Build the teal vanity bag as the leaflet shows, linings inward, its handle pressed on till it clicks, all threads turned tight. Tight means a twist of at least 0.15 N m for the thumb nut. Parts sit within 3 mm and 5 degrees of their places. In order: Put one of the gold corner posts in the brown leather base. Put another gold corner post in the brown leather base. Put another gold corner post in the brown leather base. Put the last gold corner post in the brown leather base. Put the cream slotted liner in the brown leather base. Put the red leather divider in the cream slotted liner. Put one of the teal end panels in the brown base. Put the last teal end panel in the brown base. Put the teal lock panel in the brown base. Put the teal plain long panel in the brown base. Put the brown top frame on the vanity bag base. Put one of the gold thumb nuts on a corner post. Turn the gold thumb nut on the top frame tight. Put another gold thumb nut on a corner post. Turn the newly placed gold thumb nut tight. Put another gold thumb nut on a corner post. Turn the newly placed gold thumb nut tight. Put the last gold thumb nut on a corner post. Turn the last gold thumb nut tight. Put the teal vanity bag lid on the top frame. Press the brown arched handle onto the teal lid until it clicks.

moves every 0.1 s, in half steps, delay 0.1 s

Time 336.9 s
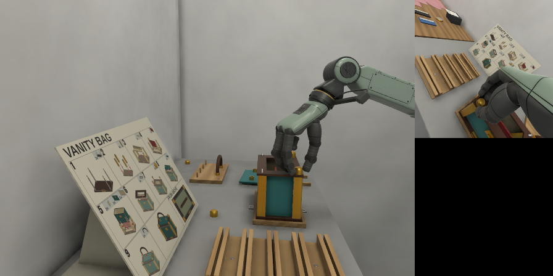C510 R555555443501600500405501469027t519532649i531579650m508579649r487549579e666517455

R500500500498432499500
R500500500498430499500
R498500499498426499500
R497500501499426497500
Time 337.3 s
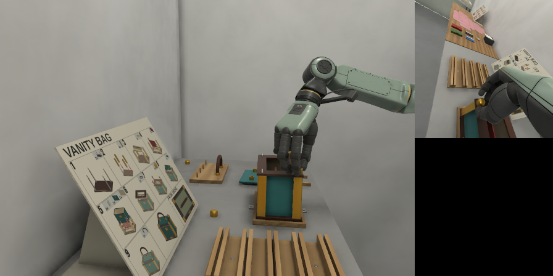C510 R555555443500600501440500420027t519532649i531579650m508579649r487549579e654510460

R500500500499426497500
R500498500499426497500
R500498500501430498500
R500498500500442500500
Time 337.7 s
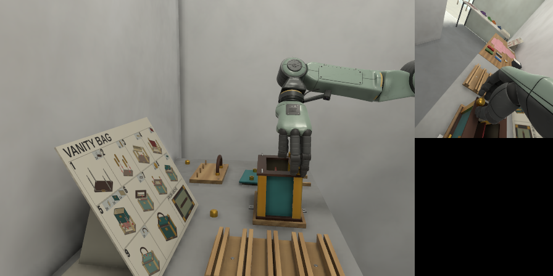C510 R555555443500600501491501400027t519533649i531579650m508579649r487549579e637498463

R502498501498450499500
R502498501501452498500
R500500500501456498500
R498500499500472500500
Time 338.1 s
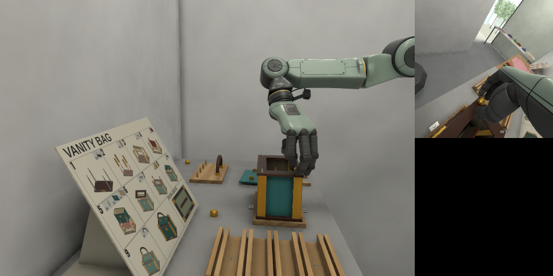C510 R555555443500600501524501403027t519533649i531579650m508579649r487549579e629488463

R498498499500490500500
hold
hold
hold
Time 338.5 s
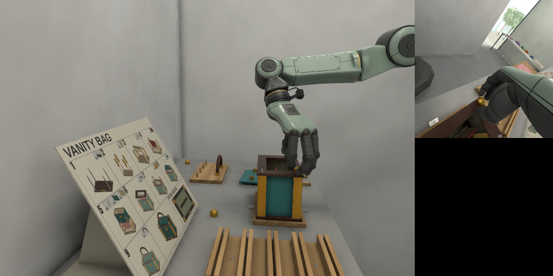C510 R555555443500600501533500405027t519533649i531579650m508579649r487549579e624481462

hold
Rt500503500i500496500m500498500
Rt500505500i500495500m500496500
Ri500494500
Rt500504500i500494500m500496500
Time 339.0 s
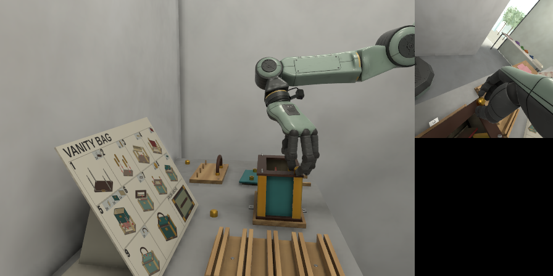C510 R555555443501600501532500405022t519535649i531576650m508577649r487549579e624482462

Rt500504500i500494500m500496500
Rt500504500i500500499m500496500
Rt500499500m500496500
Rm500496500
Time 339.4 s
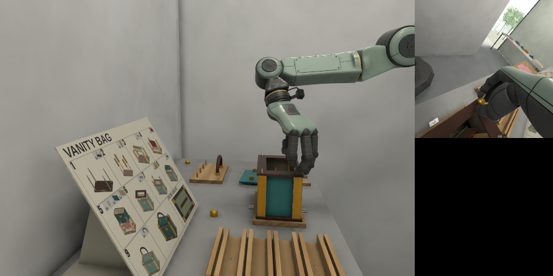C510 R555555443501600501532500405015t519538649i531573651m508572650r487549579e624482462

Rt500505499i499496500m500499500
Rt501512497i499493499m500497498r500500498
Rr500500496
Rt501512497i499493498m500496498
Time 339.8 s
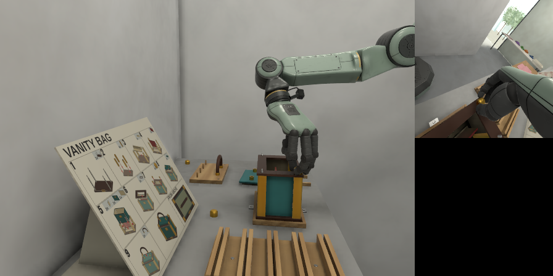C510 R555555443501600501532500405013t519539649i531572650m508571649r487549577e624482462

R500500500500510500500t501512497r500500497
R502500501500528500500i499492498m500495498r500500497
R502500501500542500500t502513496r500500497
R500500500500548500500t503515495i498491497m500494497r500500497
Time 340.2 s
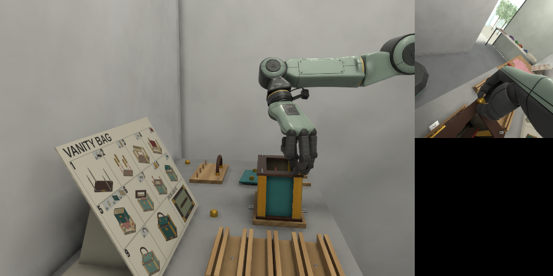C510 R555555443501600501518501402012t518540649i531572650m508571649r487549574e627486463

R500500500500552500500t504516495i498491497r500501497
R500500500499560502500r500501497
R501500498499568502500r500501497
R501500498500572500500i498490497
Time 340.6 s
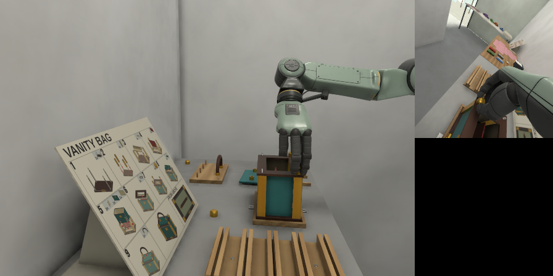C510 R555555443501600500475501403012t519540648i531572650m508570649r487550570e640500463

R501500498500574500500r500501498
R499500497500574500500
R499500497502570501500
R499500497502568501500
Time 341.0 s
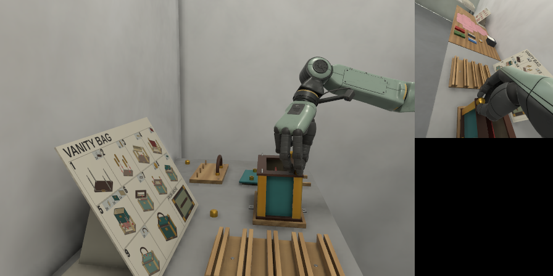C510 R555555443502600500423501437012t519540648i532571650m508570649r487551568e659513459

R498500499501566503500
R498500499501564503500
R496500498500564500500
R496500498500564500500
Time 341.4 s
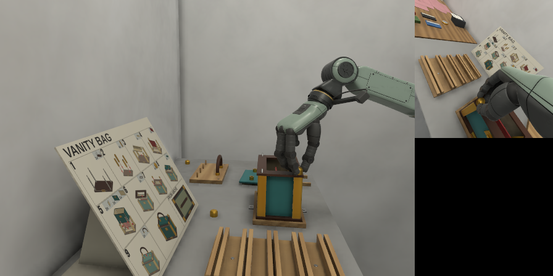C510 R556555443501600499403501476012t519540649i532571650m508570649r487551568e666517455

R496500498502562501500
R496500498503562499500
R496500498503564499500t505517495i497490496m499496499r499501500
R496500498502566501500
